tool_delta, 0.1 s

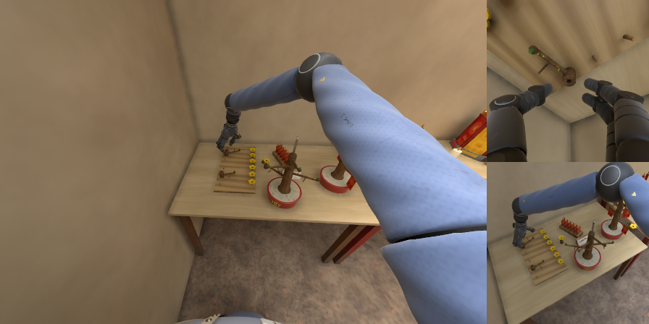R -112 629 874, -23 96 18, -68 -3 -73, 56, tips 0 -40 176, 15 38 178, -15 38 178. Base. Head 3 41. Camera 720, 0 66 75, 100 0 0

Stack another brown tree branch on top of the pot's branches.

R500498501500500500499t500500500i500500500m500500500 B500500500
